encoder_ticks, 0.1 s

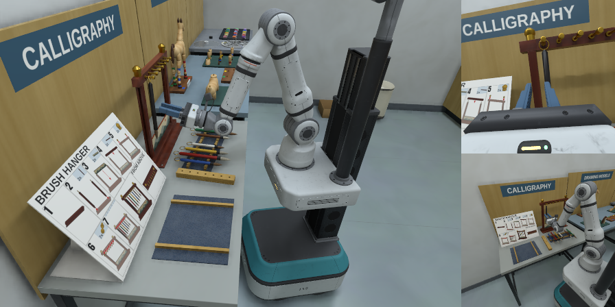R joints -5 16 143 15 -85 -4, 588 -15 239, 95 -19 26, -18 -98 -3, 26. Torso joints 328. Base. Camera 507 957 687, -14 -82 -56, -99 16 2
1994,2232,3670,2223,1084,2006,26,328,0,0,2048

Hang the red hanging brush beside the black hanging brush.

1978,2224,3671,2232,1203,2022,26,328,0,0,2048
